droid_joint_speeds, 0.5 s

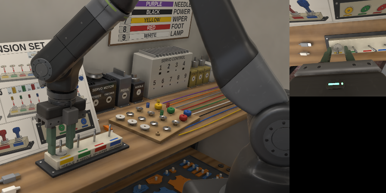R joints -62 45 93 0 42 29, 339 390 54, 0 -1 -100, 54 -84 1, 41. Torso joints 462. Base. Camera -448 431 492, 90 -28 -34, -25 -96 11

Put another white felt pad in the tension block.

[0.16, -0.22, 0.05, 0.00, 0.17, -0.15, 0.62, 0.000, 0.000, 0.000, 0.000]
